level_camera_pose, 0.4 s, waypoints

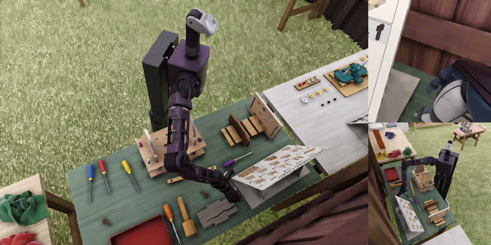R 299 1235 273, 46 87 19, 47 -5 -88, 15, tips 13 20 105, 13 58 105, 6 37 62, -9 33 55, -18 33 49. Base. Camera 1300, 1 87 50, 100 -1 0
R575809318546587519547495412015t500500500i500500500m500500500r500500500l500500500 B500500500

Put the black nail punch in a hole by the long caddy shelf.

R575809318546587519546495411015 B448480530
